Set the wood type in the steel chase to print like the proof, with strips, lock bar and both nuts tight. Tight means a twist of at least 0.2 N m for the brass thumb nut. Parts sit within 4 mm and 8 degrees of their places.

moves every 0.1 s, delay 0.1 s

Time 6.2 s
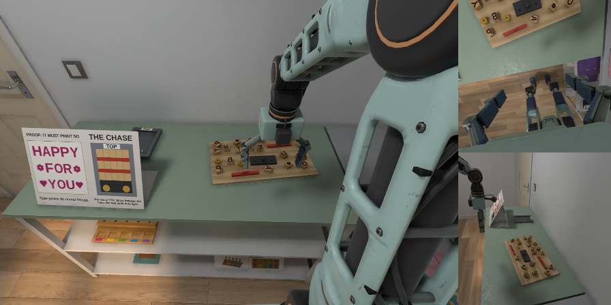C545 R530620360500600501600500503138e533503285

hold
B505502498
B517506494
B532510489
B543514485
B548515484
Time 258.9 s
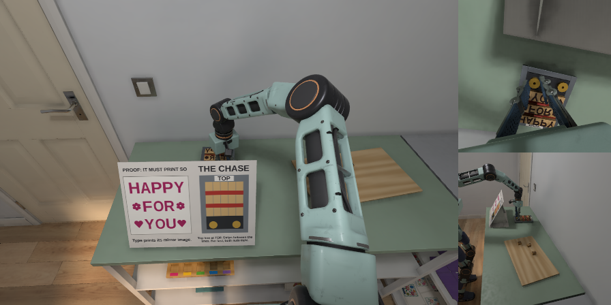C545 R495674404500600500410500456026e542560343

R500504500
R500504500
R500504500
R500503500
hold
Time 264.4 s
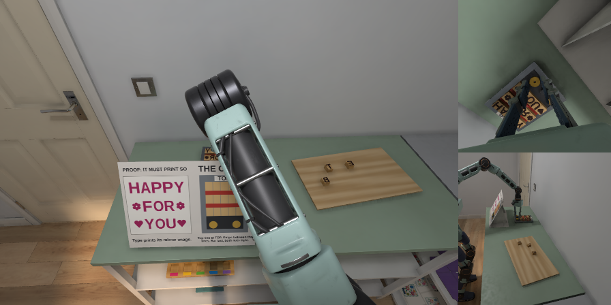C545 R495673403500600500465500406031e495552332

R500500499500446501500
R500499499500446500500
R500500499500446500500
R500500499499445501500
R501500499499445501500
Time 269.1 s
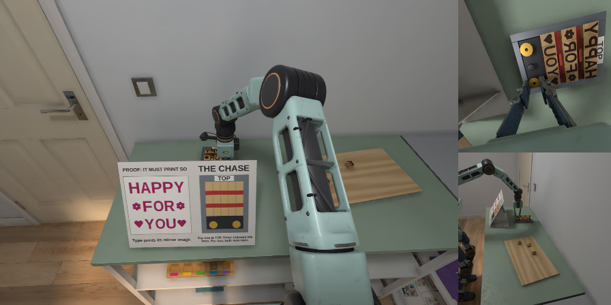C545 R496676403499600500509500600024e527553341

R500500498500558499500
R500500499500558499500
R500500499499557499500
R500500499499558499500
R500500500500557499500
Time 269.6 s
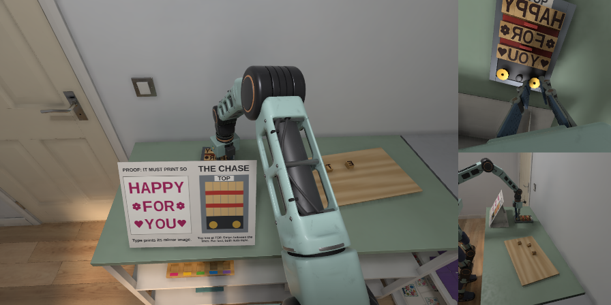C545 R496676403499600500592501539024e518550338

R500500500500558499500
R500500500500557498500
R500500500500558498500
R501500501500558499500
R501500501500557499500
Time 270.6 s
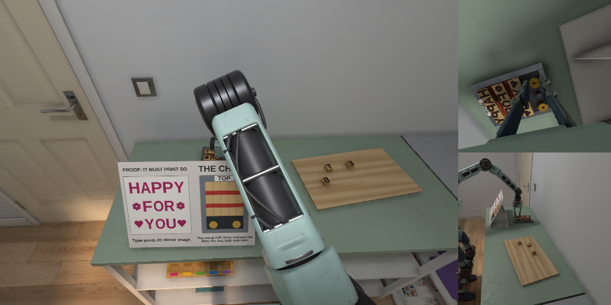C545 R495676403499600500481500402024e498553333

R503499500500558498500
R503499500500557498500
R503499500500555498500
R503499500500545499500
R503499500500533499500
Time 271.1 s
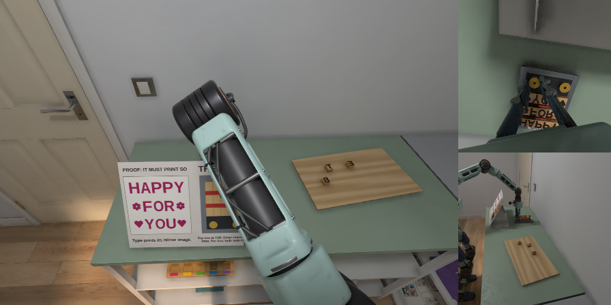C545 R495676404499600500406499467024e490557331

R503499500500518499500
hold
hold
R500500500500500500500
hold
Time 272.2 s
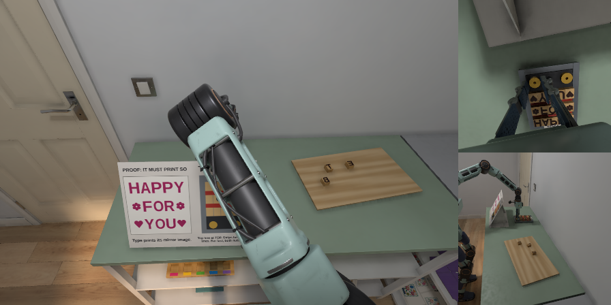C545 R495676404499600500401499490031e488558330

R500500500500499500500
R501497499500491499500
R501493499500482499500
R500492499500466500500
R500494500499451500500
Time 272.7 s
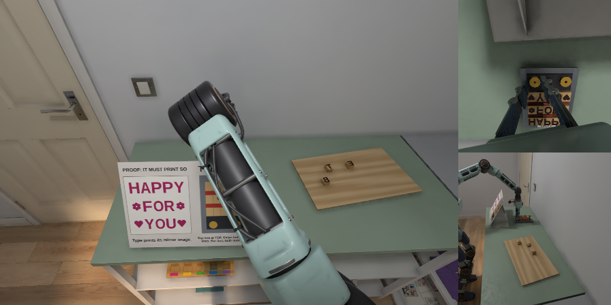C545 R495674404500600501404500470031e488556330

R500497500499444500500
R499499500500442501500
R499500499500441501500
R500499499500442501500
R500500499499442500500
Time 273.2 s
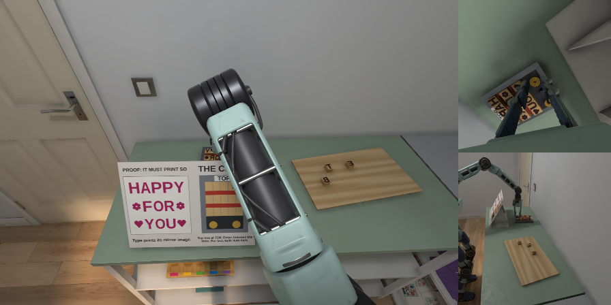C545 R495673403500600500478500402031e496552332

R500500499499441500500
R500500499500442501500
R500500499500442501500
R500500499499442501500
R500500499499442501500
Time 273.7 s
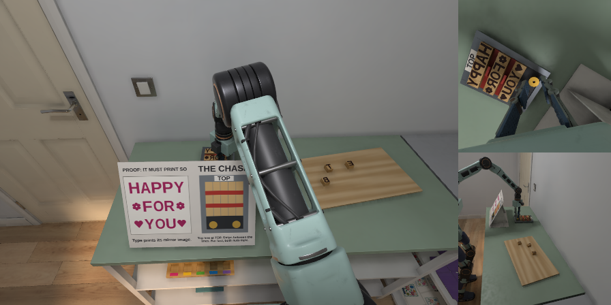C545 R495673403500600500577500436031e505549334

R501500500500443501500
R501500500500442501500
R501500500500442500500
R501500500500442500500
R501500500499441500500
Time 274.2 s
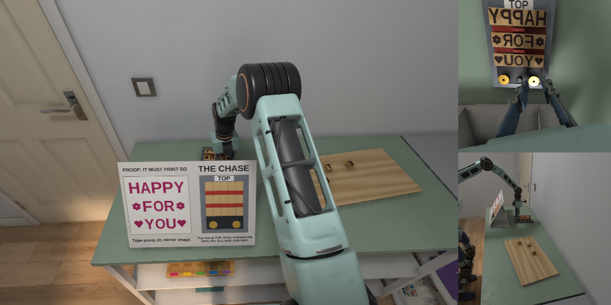C545 R496673403500600500592500538031e515548337

R501501500499442501500
R500503501500442501500
R500505501500442501500
R500507500500454500500
R500507501500468500488
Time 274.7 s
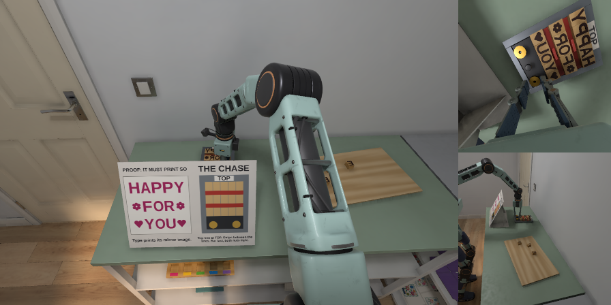C545 R496675403500600500511500599031e525551340

R500504500500483500500
hold
hold
hold
hold
R500501499500512500500
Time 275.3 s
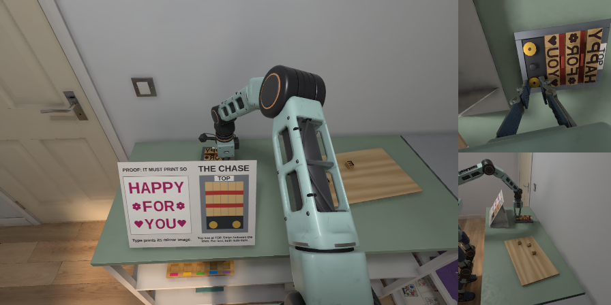C545 R496676403500600500489500599024e527553341

R500501499500526500500
R500501499500541500500
R500501498500552500500
R500501499500556499500
R500501499500557499500
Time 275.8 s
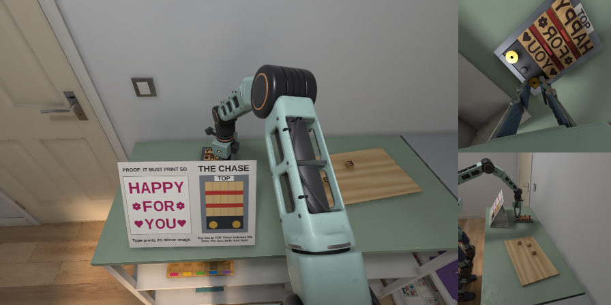C545 R496676403499600500553500585024e523551340

R500501499500557499500
R500501500500557499500
R500501500500558499500
R500501500500558499500
R500501500500557499500
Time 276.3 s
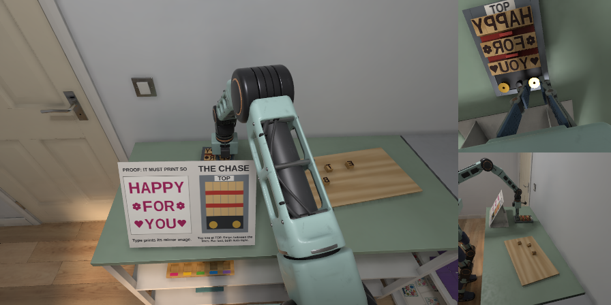C545 R495676403499600500600501494024e513550337

R501501501500557499500
R501501501500557498500
R501501501499558498500
R502500501500558499500
R502500501500558499500
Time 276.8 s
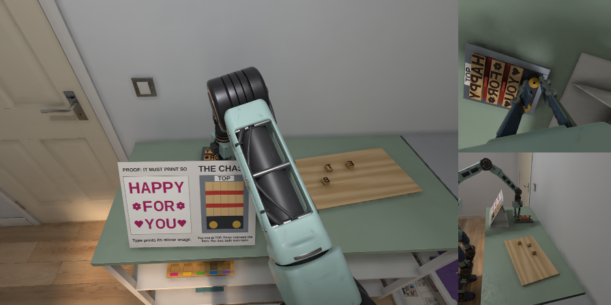C545 R495676403499600500553500415024e503551335

R502500501500557498500
R503500501500556498500
R503500501500557498500
R503500501500558499500
R503500500500557499500
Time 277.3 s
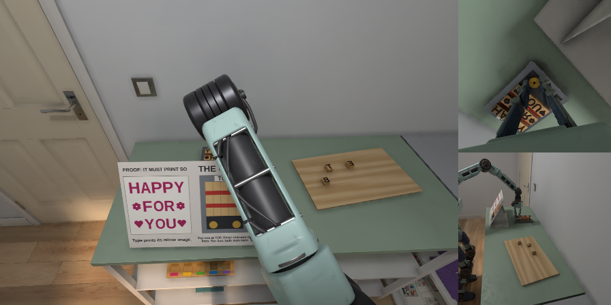C545 R495676404499600500441499419024e494554332

R503500500500556498500
R503500500500545498500
R503500500500532499500
R503500499500518499500
hold
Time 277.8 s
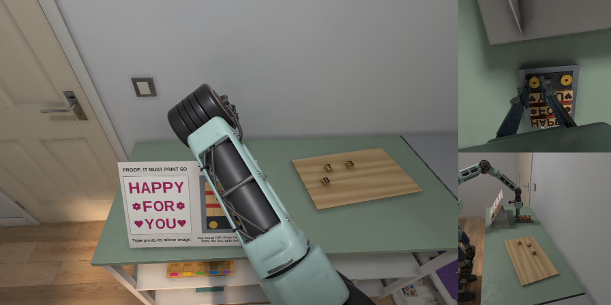C545 R495676404499600500401499488024e488558330

hold
R500500500500500500500
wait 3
R500500500500499500514
R500500500500499500507
R500500500500500500500
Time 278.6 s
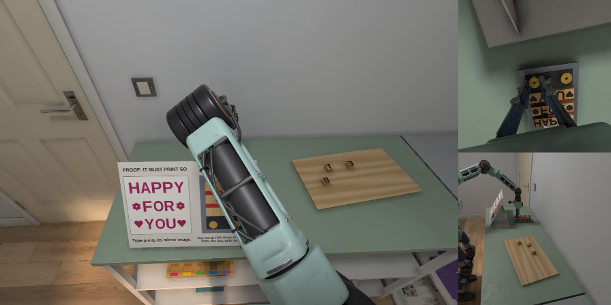C545 R495676404499600501401499490025e487558330

hold
R500500500500499500500
R501497500500492499500
R501494499499482499500
R500493499499466500500
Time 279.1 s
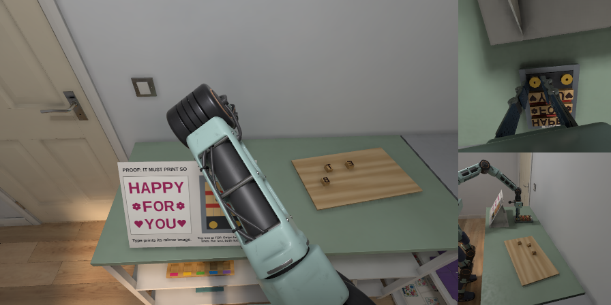C545 R495675404500600500402500481031e488558330

R500494500500451501500
R500496500500443501500
R499498499500442500500
R499500499500442500500
R500500499499442501500
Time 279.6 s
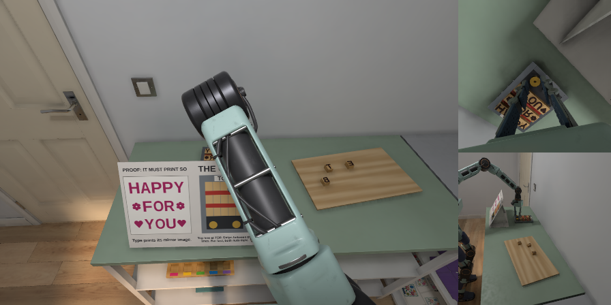C545 R495673403500600500458500409031e494553331

R500500499499442501500
R500500499500442501500
R500500499500442501500
R501500499500442500500
R500500499500442500500
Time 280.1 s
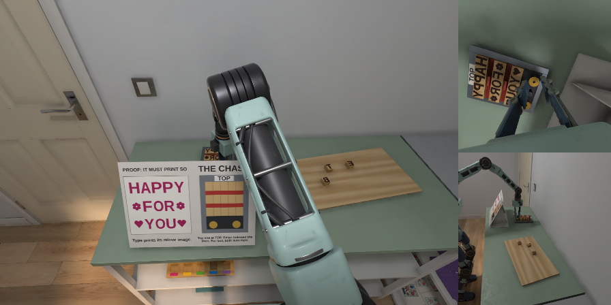C545 R495673403500600500552500414031e503549334

R500500499499443501500
R501500500499442501500
R502501500500441501500
R500500500500442500500
R500500500500442500500
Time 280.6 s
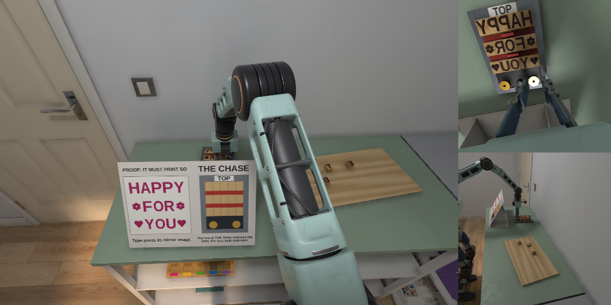C545 R496673403500600500598500518031e513548336

R501500500499442501500
R502500500499442501500
R501502501500442501500
R499506501500443500500
R500508501500454500500
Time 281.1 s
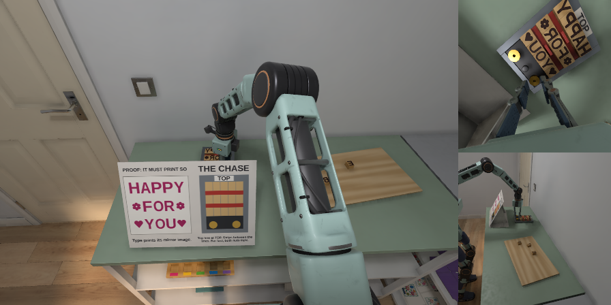C545 R496673403500600500540500592031e523550339

R500507501500468500488
R500504500500483500500
R500502500500494500500
hold
hold
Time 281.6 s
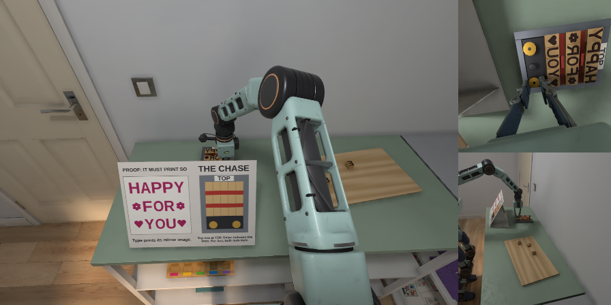C545 R496676403501600500489500599024e527553341

hold
R500501499500512500500
R500501499500526500500
R500501498500541500500
R500501498500551500500
R500501499500556499500
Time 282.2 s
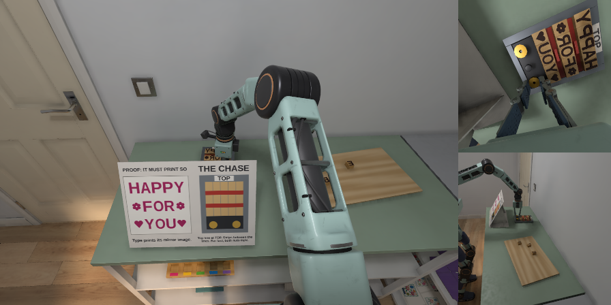C545 R496676403500600500524500597024e524552340

R499501499500557499500
R499501499500558499500
R500501500500557499500
R500501500500557499500
R500501500500558499500
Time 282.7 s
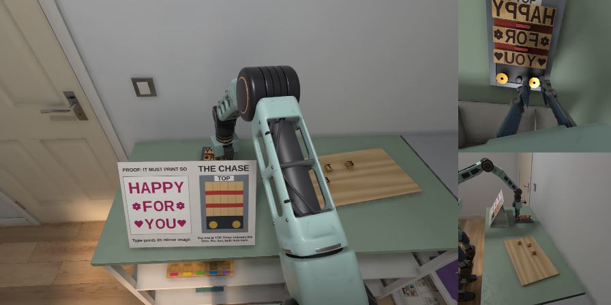C545 R496676403499600500593501536024e515550338

R500501501500558499500
R501501501500558498500
R501501501500557498500
R501500501500558499500
R502500501500557499500
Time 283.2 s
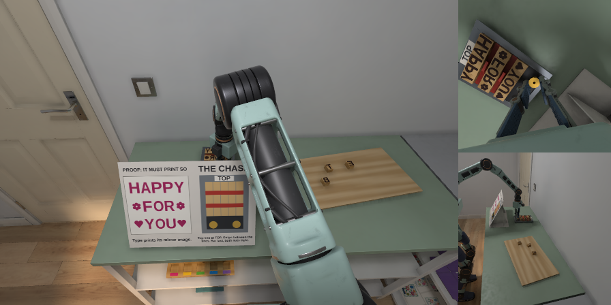C545 R495676403499600500569501428024e505551335

R502500501500557498500
R503500501500557498500
R503500501500557498500
R503500501500557499500
R504500500500557499500
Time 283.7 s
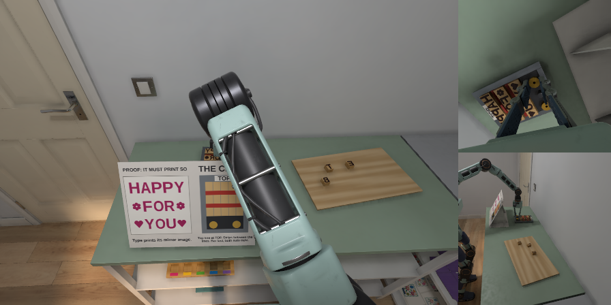C545 R495676403499600500469500405024e496554333

R504500500500556498500
R504500500499556498500
R503500499499546499500
R503500499500533499500
R503500499500517499500
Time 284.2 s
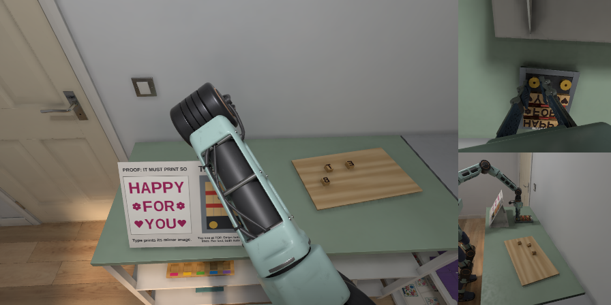C545 R495676404499600500403499474024e489558331

hold
R502500499500501499500
hold
hold
R502500499499499499514
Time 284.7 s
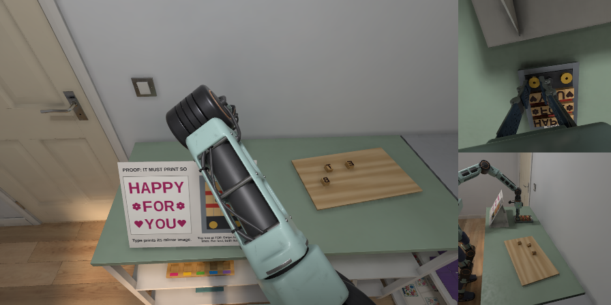C545 R495676404499600501400499490024e487558330

R502500499499499499507
hold
hold
R500500500500498500500
R500497500500490500500
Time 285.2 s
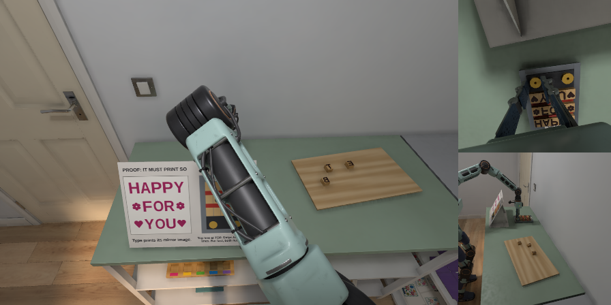C545 R496676404500600500401500490031e487559330

R500493500500479500500
R499492500500463500500
R499494500500449500500
R500497499500443500500
R499499499499442501500
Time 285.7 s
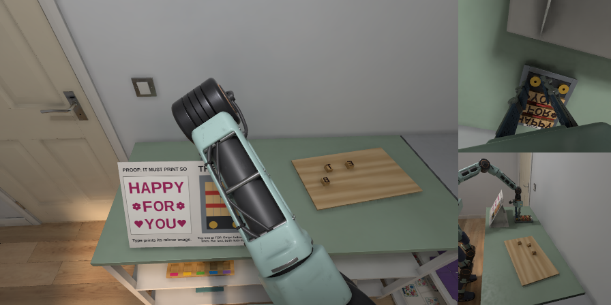C545 R495674404500600500419500441031e491555331

R499500499499442501500
R500500500500442501500
R500500499500442501500
R500500499500442500500
R500500499500442500500
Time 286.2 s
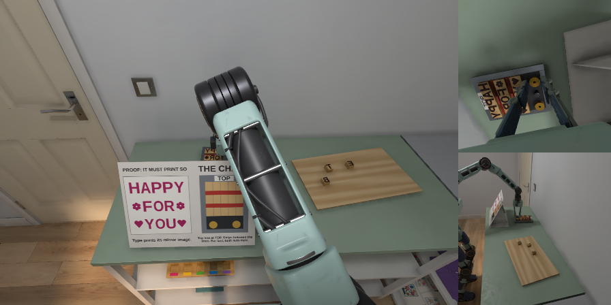C545 R495674403500600500515500401031e500551333

R500500499499442501500
R501500499499441501500
R501500499500442501500
R500500499500442500500
R500500500500442500500
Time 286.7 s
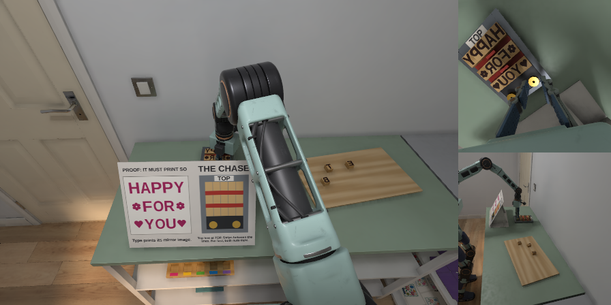C545 R495674403500600500595500468031e509548335

R501500500499443501500
R502500500499442501500
R501500501500442500500
R500501501500441500500
R500503500499442501500
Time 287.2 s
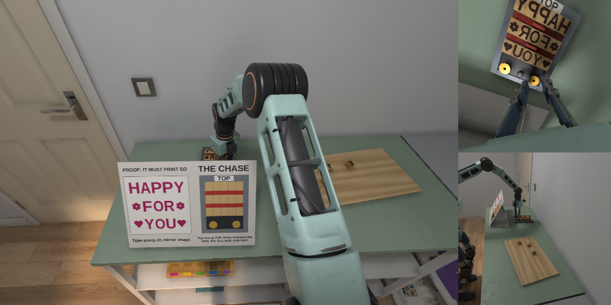C545 R496673403500600500572500569031e519549338

R501506500499444501500
R500507501500457500500
R499506501500471500488
R499504500500485500500
R501502500
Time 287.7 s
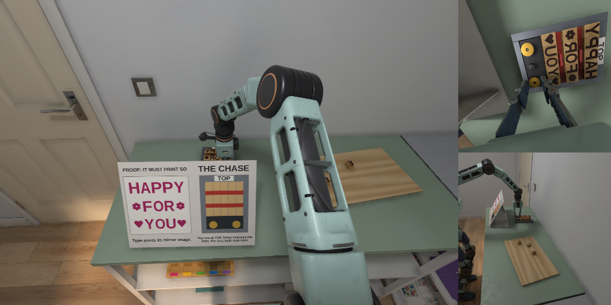C545 R496676403500600500493500600031e526553341

hold
hold
hold
R500500499500514500500
R500500499500530500500
